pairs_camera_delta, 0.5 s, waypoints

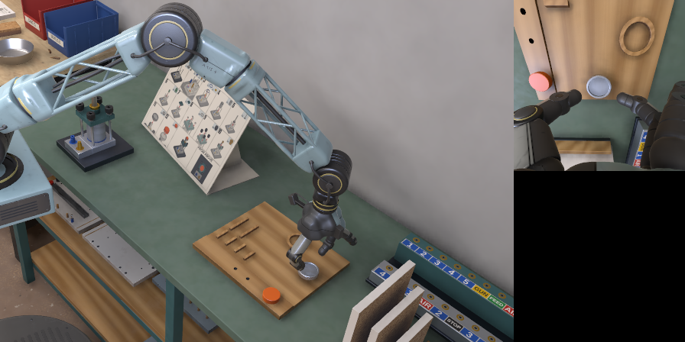R 138 221 1556, -12 78 61, 73 -35 59, 59, tips 0 -42 166, 30 123 158, 0 40 168, -30 124 157. Camera 1187, 10 -78 -61

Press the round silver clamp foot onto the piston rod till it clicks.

position x=+0 y=+6 z=+5 rotation rx=-0.1 ry=+0.3 rz=-0.4 thumb thumb_x=+0 thumb_y=+0 thumb_z=+0 index index_x=+0 index_y=+1 index_z=-1 middle middle_x=+0 middle_y=+0 middle_z=+0 ring ring_x=+0 ring_y=-1 ring_z=+1
